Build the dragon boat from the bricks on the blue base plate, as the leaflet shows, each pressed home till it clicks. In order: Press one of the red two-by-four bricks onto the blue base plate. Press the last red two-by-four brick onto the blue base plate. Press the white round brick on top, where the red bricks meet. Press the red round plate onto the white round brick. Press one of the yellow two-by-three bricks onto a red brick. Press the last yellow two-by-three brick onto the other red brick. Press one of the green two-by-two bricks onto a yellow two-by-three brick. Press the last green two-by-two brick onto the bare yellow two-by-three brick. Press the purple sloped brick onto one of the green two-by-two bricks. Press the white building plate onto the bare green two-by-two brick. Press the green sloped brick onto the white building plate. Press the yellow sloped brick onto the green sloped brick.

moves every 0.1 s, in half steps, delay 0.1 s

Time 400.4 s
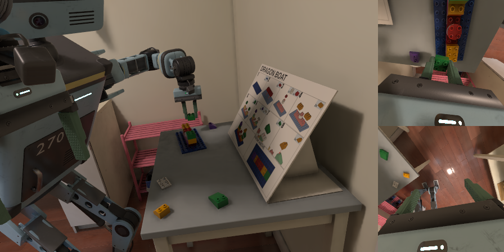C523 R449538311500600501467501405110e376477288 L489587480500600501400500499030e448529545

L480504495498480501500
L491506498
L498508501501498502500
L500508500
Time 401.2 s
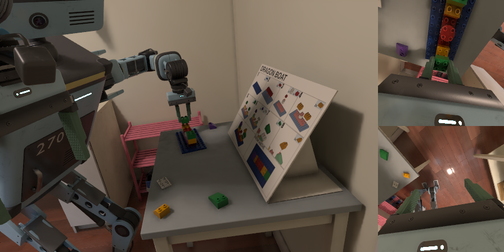C523 R449538311500600501467501405110e376477288 L483590479500600500402500482030e446530546

L500502500
hold
hold
L500504500
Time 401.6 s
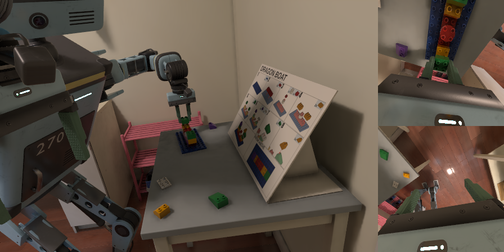C523 R449538311500600501467501405110e376477288 L483590479500600500402500482030e446530546

L500508500498498499500
L500508500
L500506500
L500506500
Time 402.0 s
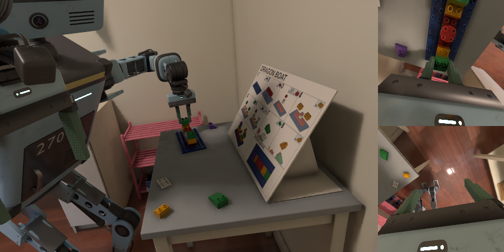C523 R449538311500600501467501405110e376477288 L483591479500600499402500481030e446530546

L500504500
L500504500
L500506500
L498512501
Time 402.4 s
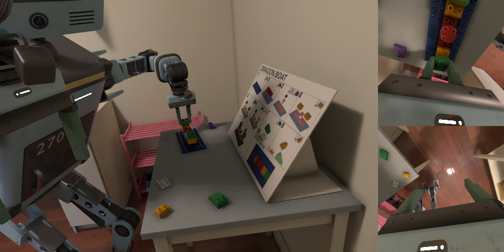C523 R449538311500600501467501405110e376477288 L483592479500600499402500481030e446530546

L498518501
L496520501
hold
L498510501
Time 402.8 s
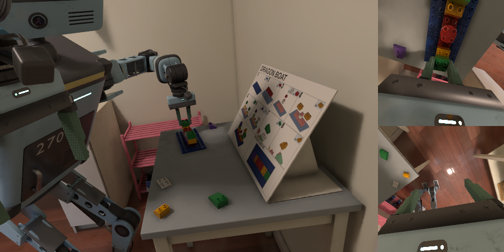C523 R449538311500600501467501405110e376477288 L483593479501600499402501481030e446530546

L500504500
L500502500
hold
hold
L500502500500500500518
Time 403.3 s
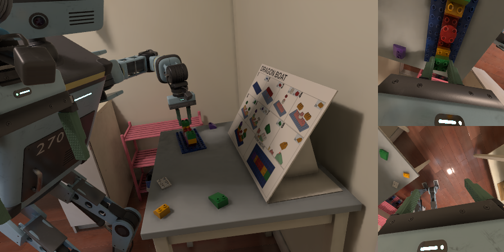C523 R449538311500600501467501405110e376477288 L483593479501600499402500481030e446531546

hold
hold
hold
L500492500
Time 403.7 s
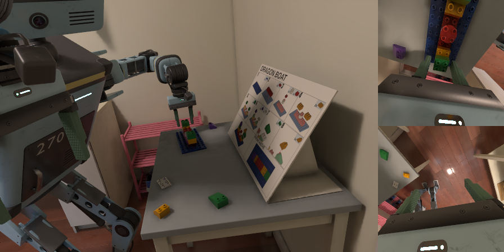C523 R449538311500600501467501405110e376477288 L483594479501600499402500481048e446531546

L500482500
L502470501500496500500
L507460502501490502500
L518462505500476500500
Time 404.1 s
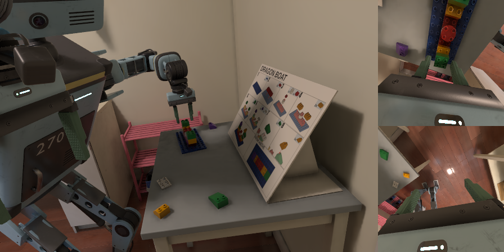C523 R449538311500600501467501405110e376477288 L484589479500600499402500479048e445530546

L530476510500456500500
L542492517500438500500
L553508518502426499500
Re498500501 L556518519502420501500e520490490
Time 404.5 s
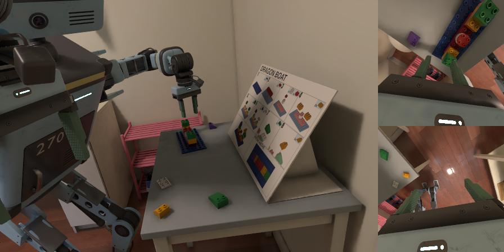C523 R449538311500600501467501405110e376477288 L491584482501600499417500444048e446529546

L556522519501418502500
L556522519502416499500
L552528521502416499500
L549530517501426498500
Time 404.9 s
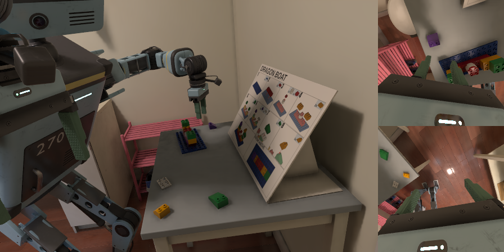C523 R449538311500600501467501405110e376477288 L503590486499600500466500406048e451528543

L539530514500438500500
L527526509500456500500
L516520506501476498500
L507514502501490498500
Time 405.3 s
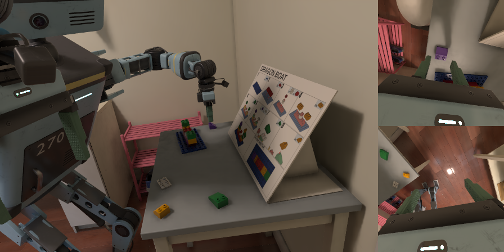C523 R449538311500600501467501405110e376477288 L511596489500600500507500400048e455528540

hold
hold
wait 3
L500506500
L500514500498502501500
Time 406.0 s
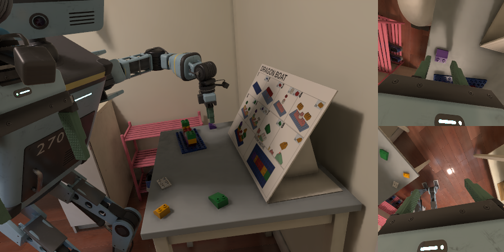C523 R449538311500600501467501405110e376477288 L511597489500600500509500400048e456529540

L500526500498504501500
L500532500500504500500
L500526500
L498518501
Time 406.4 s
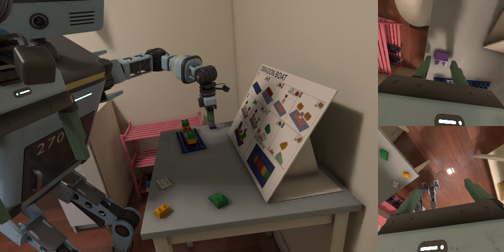C523 R449538311500600501467501405110e376477288 L511602489500600500507500400048e456530540

L500510500
L500506500
hold
hold
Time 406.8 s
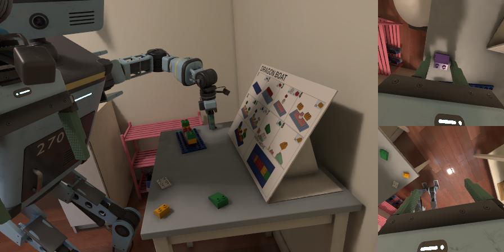C523 R449538311500600501467501405110e376477288 L511605489500600500507500400048e457530539

L500500500500500500468
hold
hold
hold
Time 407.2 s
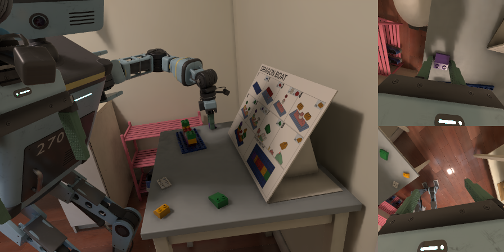C523 R449538311500600501467501405110e376477288 L511605489500600500507500400033e457530539

hold
hold
L498490499500504500500
L496478499500508500500
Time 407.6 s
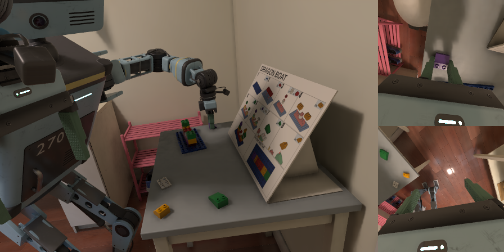C523 R449538311500600501467501405110e376477288 L511604489500600500506500400031e457530539

L489462497500522500500
L479450493500540500500e486488510
L468442488500560500500e483488513
L457442487500574500500e477494515
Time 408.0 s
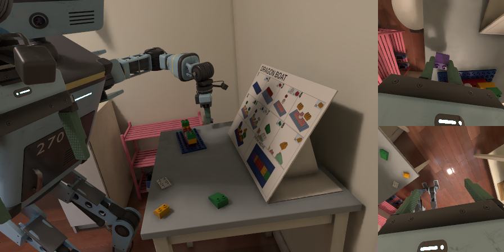C523 R449538311500600501467501405110e376476288 L508595488501600500483500401031e454529541

L451446487501582502500e477498515
L450450485501584502500
L443464483499584502500
L439478482498584501500
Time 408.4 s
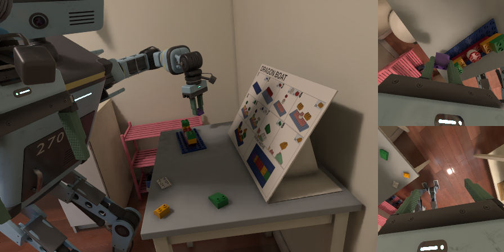C523 R449538311500600501467501405110e376477288 L497584484501600500429500430031e449528544

L441492482500576500500
L448502484501562502500
L464508490499542502500
L479508493498522501500
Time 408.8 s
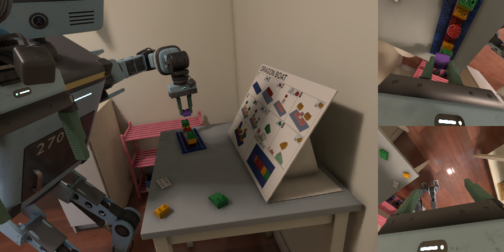C523 R449538311500600501467501405110e376477288 L485582481500600500403500475031e445529546

L493508496500510500500
L498508499
L500508500
L501508502
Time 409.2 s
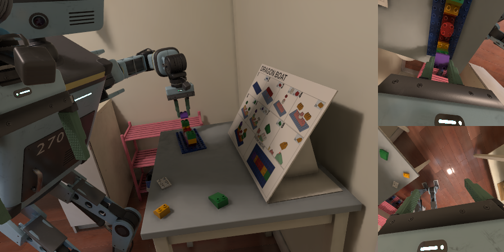C523 R449538311500600501467501405110e376477288 L483584480500600500402500482031e444530547

L501506502
L500504500
hold
hold
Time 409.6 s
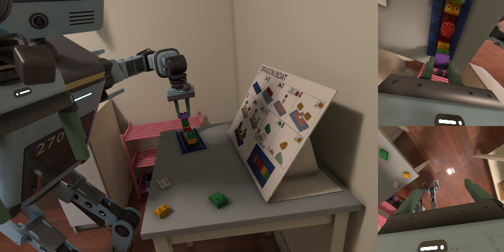C523 R449538311500600501467501405110e376477288 L483585480500600500402500482031e444530547

hold
L499504498
L499508498502498499500
L499508498
L500506500
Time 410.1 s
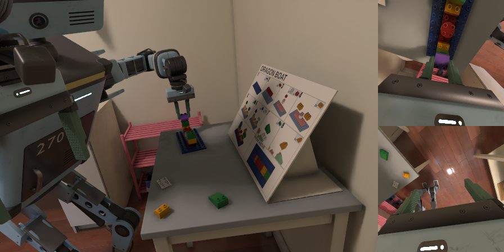C523 R449538311500600501467501405110e376477288 L483587480500600501402500481031e444530547

L500506500
L500506500
L500504500
L500504500
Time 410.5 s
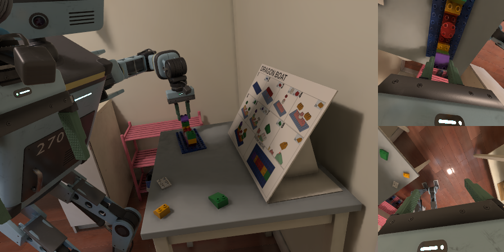C523 R449538311500600501467501405110e376477288 L483588480500600501402501481031e445530546

L498512501
L498520501
L498520501
hold
